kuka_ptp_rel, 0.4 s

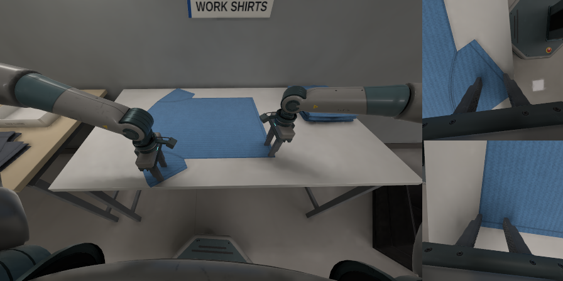R joints 99 47 -110 114 -90 75 -28, 547 -244 20, 0 0 -100, 100 8 0, 52. L joints 110 46 -125 140 -97 66 5, 404 219 20, 0 0 -100, -100 -7 0, 52. Torso joints 614. Base. Head 3 49. Camera 133 4 536, 66 3 -75, 5 -100 0

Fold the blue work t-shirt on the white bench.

R: PTP_REL {A1 -0.20, A2 0.00, A3 -0.06, A4 -0.03, A5 -0.21, A6 -0.13, A7 0.02}
L: PTP_REL {A1 -0.26, A2 -0.04, A3 -0.06, A4 -0.03, A5 -0.32, A6 -0.05, A7 0.12}
